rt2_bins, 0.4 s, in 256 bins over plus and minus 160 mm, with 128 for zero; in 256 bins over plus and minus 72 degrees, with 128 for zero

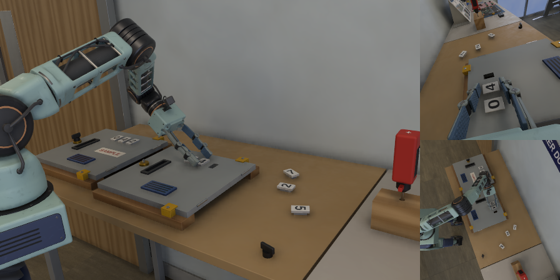R 563 184 65, 24 -73 -64, -95 -31 1, 53. Base. Camera -40 -797 533, 52 78 -34, 82 -57 -7

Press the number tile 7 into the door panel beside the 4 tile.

0 131 125 140 129 128 131 158 128 128 128
